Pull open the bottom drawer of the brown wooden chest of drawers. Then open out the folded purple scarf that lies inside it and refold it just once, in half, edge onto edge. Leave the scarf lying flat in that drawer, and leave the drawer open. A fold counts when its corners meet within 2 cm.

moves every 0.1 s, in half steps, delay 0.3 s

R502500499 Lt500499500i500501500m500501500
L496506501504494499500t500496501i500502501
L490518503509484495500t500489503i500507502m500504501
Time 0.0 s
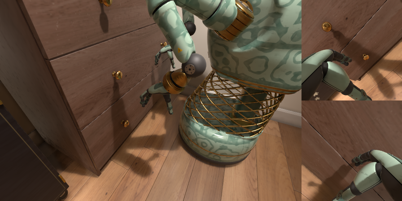C537 R517574428500600500411500546081t513490603i518589604m503590605e545496461 L505577345500600500589500454081t513510603i518411604m503411605e502491354

L485530504512474492500t500496501i500503501m500501500
R501500502 L479536506517468493500t500492501i500506501m500502500
L477540507521464494500t500500499i500502499m500503499
L477540507521462494500t500500499i500503499m500504499
L475540507519460494500t500499499i500502499m500505500
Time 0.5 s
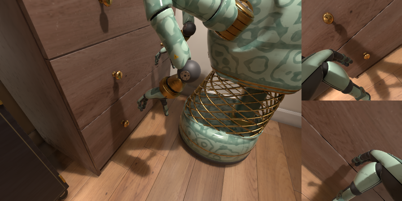C537 R517574428500600500411500546081t513490603i518589604m503590605e545496461 L502581346504600508594499467076t513503605i518416606m503413606e502492352

L474540510520458498500i500503500m500506500
L473540514521458500500t500496500i500504500m500506500
L472538519521458502500t500498500i500502500m500501500
L473536522520456503500t500487500i500509500m500503500
L472532527518456505500t500496500i500504500m500505500
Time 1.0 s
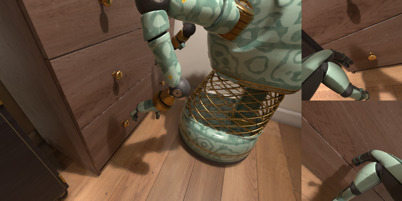C537 R516574428500600500411500546081t513490603i518589604m503590605e545496461 L494594350500595531600497508066t513499604i518422605m504421605e501503342

L470530532517456508500t500497500i500503500
L468528534513454509500t500496500i500504500m500502500
L471528536513454509500t500488499i500509500m500503500
L471526537514456511500t500499500i500502500m500504500
L473524535512460511500t500497500i500502500
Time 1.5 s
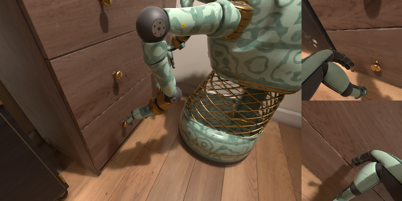C537 R516574428500600500411500546081t513490603i518589604m503590605e545496461 L485603358479588542588498548053t513492605i518428605m504426605e501515340

L477520529509466508500t500505500i500497500
L485512519506476505500
L494504508501490504500
L501500502i500499500
hold
